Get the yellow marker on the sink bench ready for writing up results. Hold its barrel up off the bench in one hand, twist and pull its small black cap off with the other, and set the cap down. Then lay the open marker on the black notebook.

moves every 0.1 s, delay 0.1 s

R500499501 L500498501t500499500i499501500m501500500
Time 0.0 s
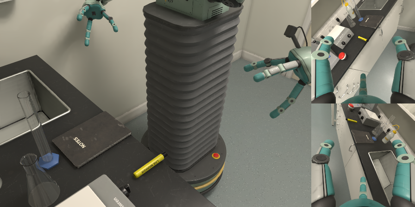C539 R443610503511542410401501488142t500418647i571541647m429541647e426615618 L568600393415552493489494599142t500582647i571459647m429459647e571527426

L497500501500499500500t500491500i492505500m508505500
L491502501501498500500t500488500i490506500m510506500
L479507500503496499500t500489500i490506500m510506500
L466512499504494499500t500492500i491505500m509505500
L453517498506491498500t500494500i490505500m510506500
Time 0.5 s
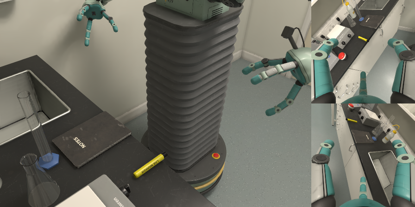C539 R443610502511542410401501488142t500418647i571541647m429541647e426615618 L564601392415552492486492599123t500570647i560465647m440465647e566527426

L444521498507489498500t500495500i490505500m510506500
L439522498508488497500t500495500i490506500m510505500
L438523497508488497500t500493500i490506500m510506500
L438523497508488497500t500492500i490506500m510506500
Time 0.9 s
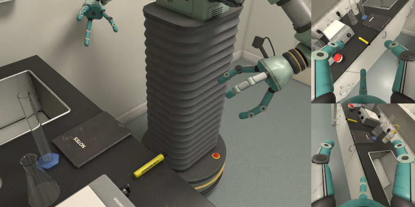C539 R443610502511542410401501488142t500418647i571541647m429541647e426615618 L546609391418555486474485595101t500563647i549472647m451472647e549529428

L439523497508488498500t500492500i490506500m510506500
L439523497508488498500t500492500i490506500m510506500
L439523496508488498500t500491500i490506500m510506500
L439524496508488497500t500491500i490506500m510506500
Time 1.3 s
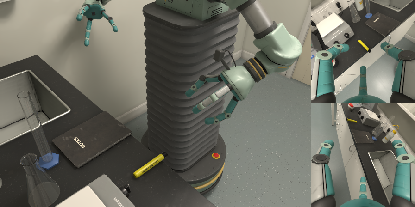C539 R443610503511542410401501488142t500418647i571541647m429541647e426615618 L526617389422559481461477589077t500553647i537478647m463479647e532533433

L439525496508488497500t500490500i495503500m505503500
L446528495507489495500t500488500i496503500m504502500
L457530492507492493500t500488500
L471528491507495488500t500495499i491505498m509505498
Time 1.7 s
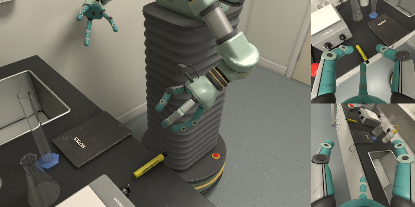C539 R442610503511542410401501488142t500418647i571541647m429541647e426615618 L506626388427564476449472581057t500540647i530483647m470483647e517539441

L483523490507498484500t500485495i478512491m522513491
L491517491507499480500t500497500i500499500m499500500
L495513492507500479500t500499501m494496502
L495511493507500478500i512493504m488493504
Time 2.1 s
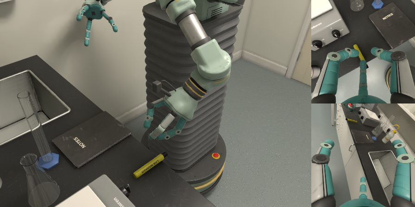C539 R443610503511542410401501488142t500418647i571541647m429541647e426615618 L500635385441578481442475577033t500529645i519489644m480489644e508546446

L495510494507500478500
L495510493507500478500
L496511493507500478500
L496512493508500478500
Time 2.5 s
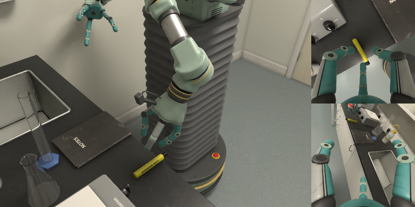C539 R442610503511542410401501488142t500418647i571541647m429541647e426615618 L499639382462592488437484576049t500533647i528484646m472484647e503552449

L496513494508500478500
L496516493508500478500
L496519493507499478500
L497521494505499482500
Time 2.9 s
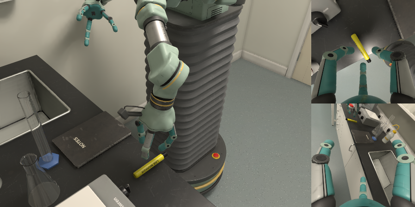C539 R442610503511542410401501488142t500418647i571541647m429541647e426615618 L497644380487599496434494575049t500533647i528483646m472484647e502562448

L499522497503499489500
L500517499
L502510501
hold
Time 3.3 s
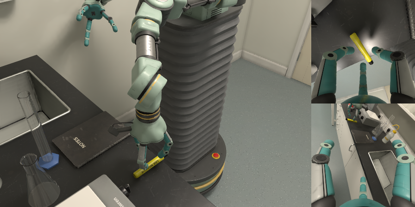C539 R442610503511542410401501488142t500418647i571541647m429541647e426615618 L497651379500600500433500574049t500533647i528483646m472484647e503569446

hold
hold
hold
hold
hold
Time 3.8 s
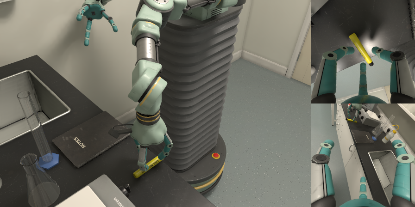C539 R442610503511542410401501488142t500418647i571541647m429541647e426615618 L497651379500600500433500574049t500533647i528483646m472484647e503569446

L502497501
L503497501
hold
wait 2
Lt500496500i497502500m503502500
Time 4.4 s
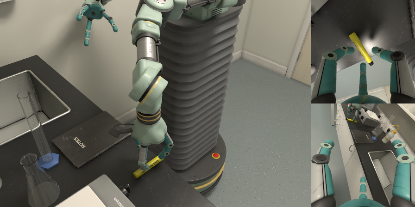C539 R443610503511542410401501488142t500418647i571541647m429541647e426615618 L497651379500600500433500574049t500533647i528483646m472484647e502569446

L502501499t500492498i490506497m510506497
L502503498t500497500i497502500m503502500
L502505497t500491497i489507496m511506496
L502505497t500502501i503498502m497498502
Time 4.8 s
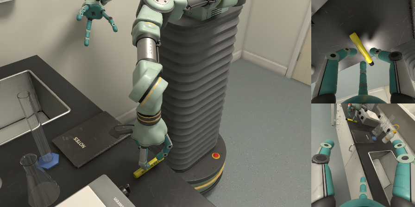C539 R442610503511542410401501488142t500418647i571541647m429541647e426615618 L497652379500600500433500574036t500527646i522487645m478487645e503570445

L502505497i503498501m497498501
L502505498
L502506498500501500500
L501506499
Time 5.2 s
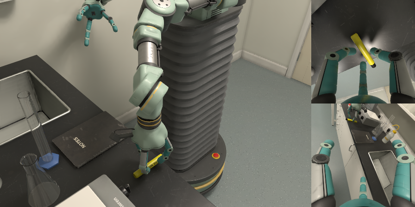C539 R443610503511542410401501488142t500418647i571541647m429541647e426615618 L497654378500600500433500574041t500529647i524486646m475486646e504572444

L502506499
L502506500
L502506500
L501506501
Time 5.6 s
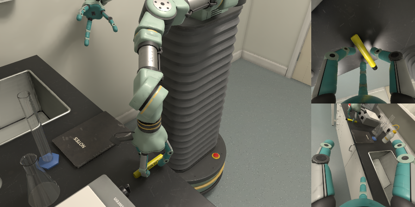C539 R443610503511542410401501488142t500418647i571541647m429541647e426615618 L498657377500600500434500575042t500529647i525485646m475485646e505574443

L501506501
L501506501
L501506501
L502505501
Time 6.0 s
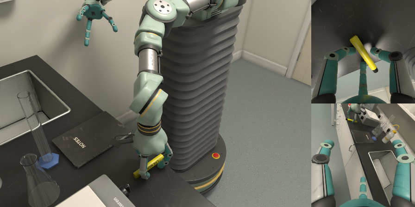C539 R443610503511542410401501488142t500418647i571541647m429541647e426615618 L497658377500600500434500575042t500529647i525485646m475486646e505575443

L502499501
hold
Lm500500501
Li501500501
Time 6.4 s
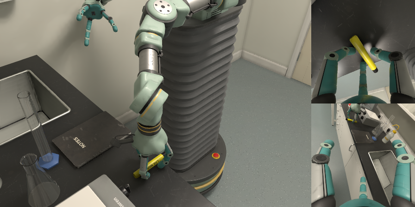C539 R442610503511542410401501488142t500418647i571541647m429541647e426615618 L498658377500600500434500575042t500529647i525485646m475486646e505575443

hold
L501499501
Rt500508500i493496500m507496500 Lt500495500i496503500m504503500
Rt500512500i490494500m510494500 Li495503500m505503500
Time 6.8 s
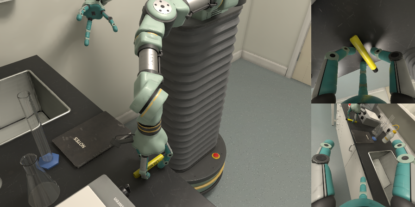C539 R443610503511542410401501488142t500420647i569540647m431540647e426615618 L498658377500600500434500575041t500528647i525486647m476486647e505575443

Rt500511500i490494500m510494500 Lt500495500
Rt500509499i491495499m509495499 Lt500495500i495503500m505503500
Rt500506500i491495500m509495500 Lt500495500i495503500m505503500
Rt500505500i491495500m509495500 Lt500495500i495503500m505503500
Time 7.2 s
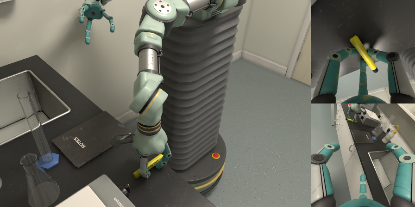C539 R443610503511542410401501488115t500433647i556532647m444532647e426615618 L497658377500600500434500575028t500522647i519489647m481489647e505575443

Rt500505500i490494500m510494500 Lt500499500i495503500m501500500
Rt500507500i490494500m510494500 Lt500500499i494503499
Rt500508500i490494500m510494500 Li494504499m500500499
Rt500508500i490494500m510494500 Lt500497499i498502499m502502499
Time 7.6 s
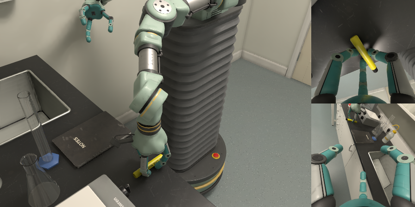C539 R442610503511542410401501488092t500441647i545526647m455526647e426615618 L497658377500600500434500575025t500522647i515490647m482489647e505575443

Rt500508500i490494500m510494500 Lt500483493i484511490m519512490
Rt500508500i490494500m510494500 Lt500470483i469519475m533520475
Rt500509500i489494500m511494500 Lt500463474i462524461m539524463
Rt500511500i495497500m505497500 Lt500464475i470522467m529521469
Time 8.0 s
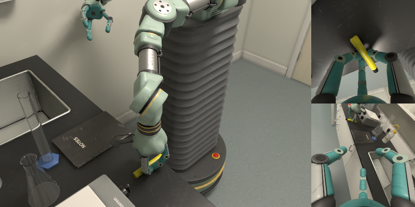C539 R443610503511542410401501488068t500451647i534519647m466519647e426615618 L497658377500600500434500575009t500520646i505493642m495493641e505575443

Rt500512500i495497500m505497500 Li471521469m529521471
Rt500512500
Rt500504499i492496498m508496498
Rt500514496i479488492m521488492
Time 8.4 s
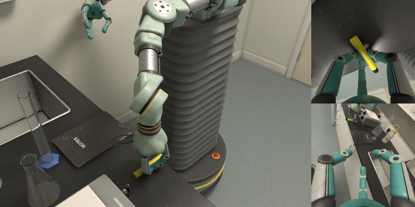C539 R443610503511542410401501488051t500464647i528516647m472516647e426615618 L497658377500600500434500575009t500519646i505492642m495492641e505575443

Rt500504499i496498499m504498499
Rt500502501i506503502m494503502
Ri512507504m488507504
hold
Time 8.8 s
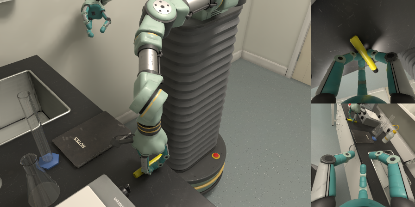C539 R443610503511542410401501488045t500468646i526515646m474515646e426615618 L497658377500600500434500575009t500519646i505492642m495492641e505575443

Rt500499500 L502495500
L502489501
L500476501501499500500
L497462504502497501500
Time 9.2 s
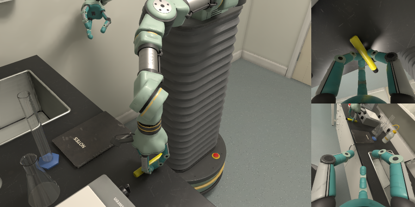C539 R443610503511542410401501488050t500467646i528516647m472516647e426615618 L498656377500600500434500575009t500519646i505492642m495492641e504573444

L492458507505493502500
L486464512508488504500
L481476516512484505500
L478484517513482506500
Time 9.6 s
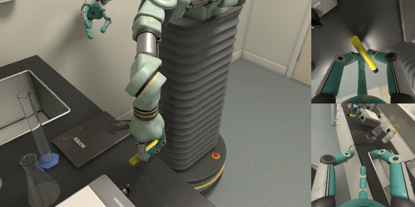C539 R443610503511542410401501488050t500467646i528516647m472516647e426615618 L493644380496600507426492567009t500519646i505492642m495492641e505565443

R501499497 L477489518514481506500
R501499491501500500500 L476492518514481507500
R501499480502499500500 L476494518514480507500
R502500466504499500500 L476496518514480507500e508506492
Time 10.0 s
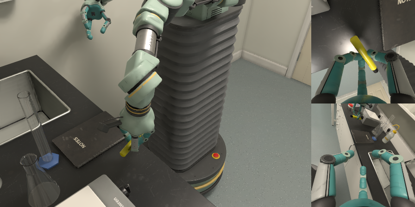C539 R442610500512543410401501488050t500467646i528516647m472516647e425616615 L485641387486597521415478547009t500519646i505492642m495492641e508563440

R502501452506499500500 L477497518514480507500e504509496
R502501441507498500500 L477499519514481507500e501512496
R502501436508498501500 L477499519514481507500e500510498
R502501434508498501500 L477499519514481507500e500507500
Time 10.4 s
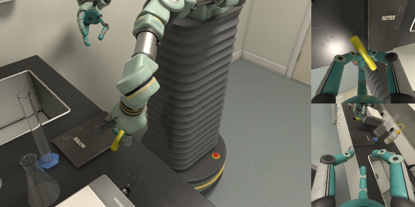C539 R442611483514549414401503486050t500467646i528516647m472516647e420617593 L476641393473591531409465522009t500519646i505492642m495492641e509565440

R502501435507498501500 L477499520514481507500e498507501
R502502436507499500500 L477499520514481507500e497507503
R503504437507499500500 L477499520514481507500e495508505
R503506437507499501500 L477499520514481506500e493509507
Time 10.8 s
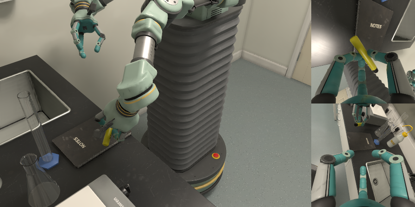C539 R442612461515556419401504484050t500467646i528516647m472516647e420613569 L468641399459583538410457496009t500519646i505492642m495492641e507566441

R504510439506499501500 L476499520514481506500e492508508
R505514442504499501500 L476499520513481506500e490507509
R506519448503499500500 L477499520513481507500e489507511
R508523455 L477499520513481507500e490505510
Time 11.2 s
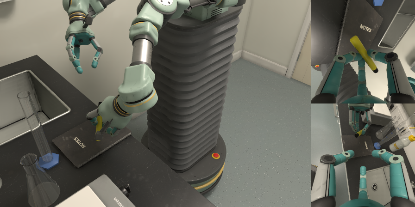C539 R443617441516561423402504483050t500467646i528516647m472516647e424610551 L459641405445574539416454470009t500519646i505492642m495492641e503567446

R507522464 L479499518512483506500e493502508
R507519474 L483499515510486505500e495502506
R504512485 L489498511507491503500e498500504
R503506493
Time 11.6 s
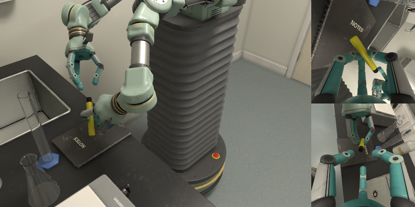C539 R445624431517562423402505483050t500467646i528516647m472516647e430612542 L453641410434565538426454451009t500519646i505492642m495492641e500567449

L498498503501498501500
hold
hold
L501499502
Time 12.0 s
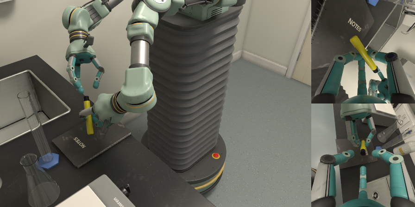C539 R445625430516562423402505483050t500467646i528516647m472516647e430612542 L452641410433564537427454449009t500519646i505492642m495492641e500566449

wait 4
R501497502
L500497502
R501497502
hold
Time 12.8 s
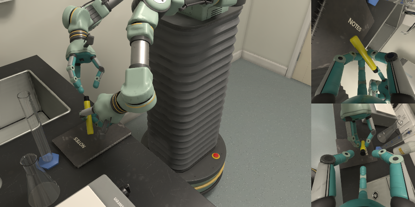C539 R446624430516562423402505483050t500467646i528516647m472516647e430612542 L452640411433564537427454449009t500519646i505492642m495492641e500566449

R501498502
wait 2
R501502498t500504500i496497500m504497500
R502505493
R504511486499500500500t500504500i495497500m505497500
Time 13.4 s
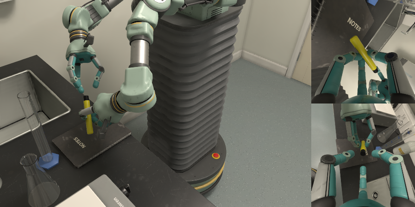C539 R446625430516562423402505483044t500470646i526515647m474515647e431612541 L452640411433564537427454449009t500519646i505492642m495492641e500566449

R505514482t500503500i495498499m505498499
R505514482t500511496i485492494m515492494
R504511485t500503500i496498499m504498499
Rt500499501i503501501m497501501
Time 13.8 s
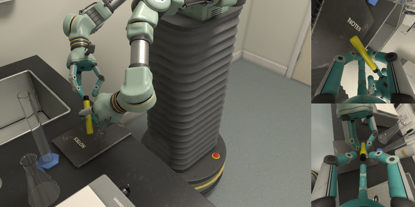C539 R447630423516561423402505483023t500478644i516509644m484509644e434614537 L452640411433564537427454449009t500519646i505492642m495492641e500566449

R502502497
hold
hold
hold
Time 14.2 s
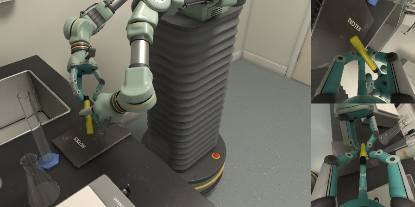C539 R447631422516561422402504483037t500473647i523513646m477513646e435614536 L452640411433564537427454449009t500519646i505492642m495492641e500566450

Rt500504500i497499500m503499500
Rt500505500i496498500m504498500
Rt500505500
Rt500505500i496498500m504498500
Rt500505500i496498500m504498500
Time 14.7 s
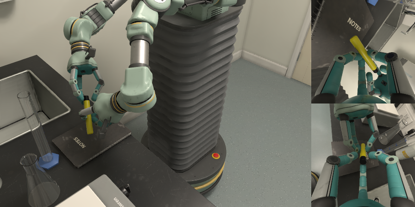C539 R447631422516561422402504483029t500478647i520511646m480511646e435614536 L452640411433564537427454449009t500519646i505492642m495492641e500566449

Rt500505500i496498500m504498500
Rt500505500i496498500m504498500
Rt500505500i496498500m504498500
Rt500505500i496498500m504498500
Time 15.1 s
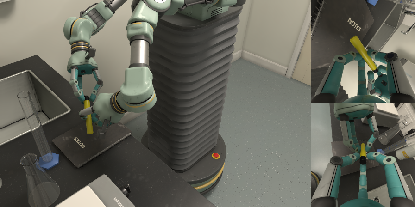C539 R447631422516561422402504483018t500484647i516509646m484509646e435614536 L452640411433564537427454449009t500519646i505492642m495492641e500566449

Rt500503500i496497500m504498500
Rt500499500i496497500m502499500
Rt500505497i495497497m505497497
Rt500514493i486492491m515491491
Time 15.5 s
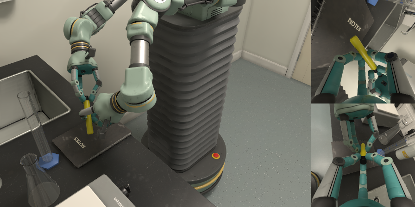C539 R447631422516561422402504483014t500485647i513507647m487508647e435614536 L452640411433564537427454449009t500519646i505492642m495492641e500566449

Rt500518491i482490488m519489488
Rt500516492
hold
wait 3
R500497503499498503500
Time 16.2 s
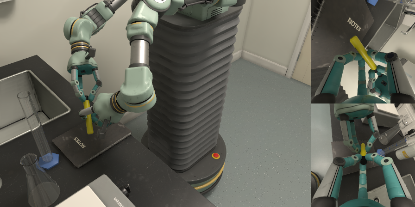C539 R447631422516561422402504483010t500488646i512507646m488506646e435614536 L452640411433564537427454449009t500519646i505492642m495492641e500566450

R499496504498495506500
R499495505498492510500
R499494507497490513500t500516491i480487486m521490487
R499492508497488515500t500518490i478485484m523490485
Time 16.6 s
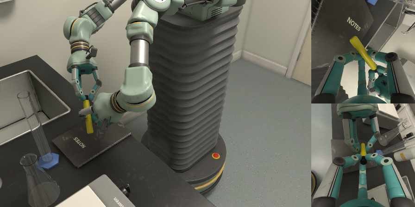C539 R447630423516561423403495476010t500488646i511508646m487505646e434613537 L451640411433564537427454449009t500519646i505492642m495492641e500566450

R499491509496487517500t500520488i477483481m526489482
R498490509495485519500
R499492509495484520500t500517490i479485484m523491486
R501495507496484520500t500514493i483488488m517494490e494493503
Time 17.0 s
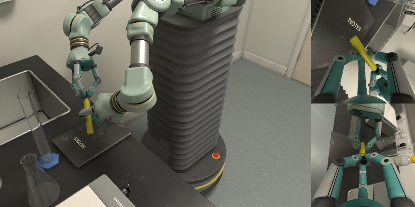C539 R446628425516561422411475462010t500488646i513507646m489506645e430610539 L452640411433564537427454449009t500519646i505492642m495492641e500566449

R500496506496485519500i482488488
R501497504497489513500i481488487m516492491
Ri480489487
hold
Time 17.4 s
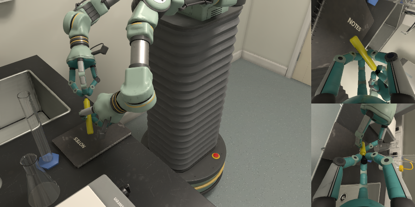C539 R446627426517561422423459451010t500488646i514506646m490507645e429608541 L452640411433564537427454449009t500519646i505492642m495492641e500566449

R501499501500500501500
hold
hold
hold
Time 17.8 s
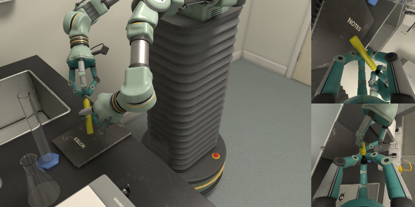C539 R446628426516561422423458451010t500489646i514507646m489507645e429608541 L452640411433564537427454449009t500519646i505492642m495492641e500566450

R500494507
R498492512501500500500
R495495518507501502500i479489487m515491491 L502498501
R492502520513502505500 L502496501499502499500
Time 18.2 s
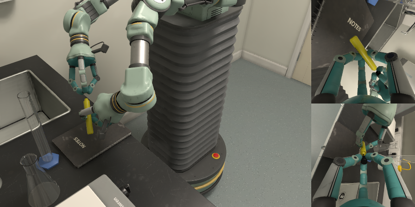C539 R445626429516562423423459451010t500489646i513507646m489507645e427607542 L452640411433564537427454449009t500519646i505492642m495492641e500566450

R492509519519503507500 L503494500497504499500
R491514518521504508500 L505492499496506499500
R491517516522505508500 L506490498494508499500
R491518515523505508500 L507488498494509498500
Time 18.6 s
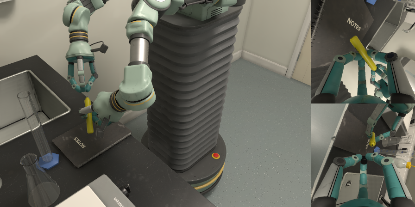C539 R442631435507578438424464445010t500489646i513507646m489507645e425597540 L453639410436567538424453455009t500519646i505492642m495492641e500565449

R491519515523504509500 L507487498493510498500
R491520515523504509500t501514492i478488485m517491490 L508487498493511498500
R491524515522504509500t501513493i479489486m516492491 L507488498493510498500
R492528514522504508500t501513493 L507489498494508498500
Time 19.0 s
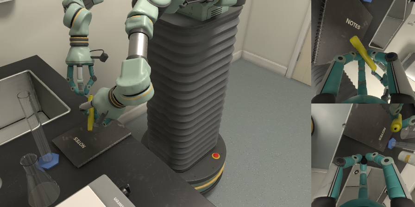C539 R439639440497592461425472441010t500489646i513507646m489507646e427589533 L455635409442571540419452468009t500519646i505492642m495492641e501563449

R493533512518504506500t501513493 L505491500496506499500
R495537509513503504500e517511482 L503493501497505499500
R497535506507502503500e513519491
R500531503
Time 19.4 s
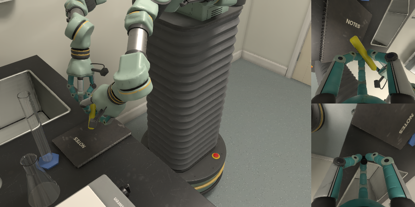C539 R436651444490597477424478439010t500489646i513507646m489507646e432590527 L456633408446573541416452475009t500519646i505492642m495492641e501562449

R500523502
R501516502
R501509502
hold
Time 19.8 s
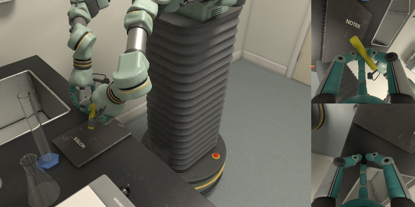C539 R436658444489597478424478439010t500489646i513507646m489507646e433594527 L456633408446574541416452475009t500519646i505492642m495492641e501562449

hold
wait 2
Rt501510495i484491490m512494493
Rt500503498i494497497m504498498
Rt500499500i501500500m499500500
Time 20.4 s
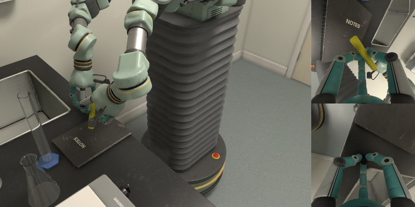C539 R436658444489597478424478439011t500489646i513508646m488507646e433594527 L456633408446574541416452475009t500519646i505492642m495492641e501562449

Rt500498500i502501500m498501500
Rt500496500i502501500m498501500
Rt500495500i503501499m497502499
Rt500485501i510505500m491505500
